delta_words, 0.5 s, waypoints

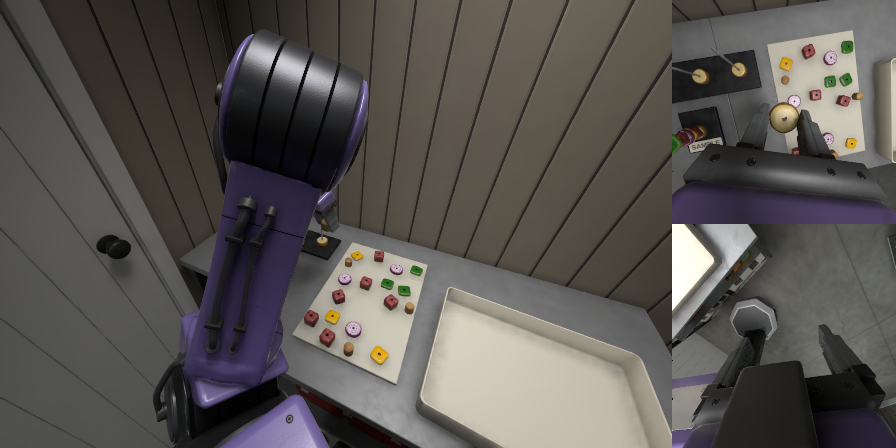R 497 263 -230, 0 100 0, 58 0 -82, 94. L -23 394 548, 28 92 26, 69 0 -72, 40. Base. Head 55 36. Camera 619, 0 59 81, 100 0 0

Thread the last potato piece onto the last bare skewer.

R up 1 L left 130 up 20 away 120 ccw 21 close 3 B500500500 E500500
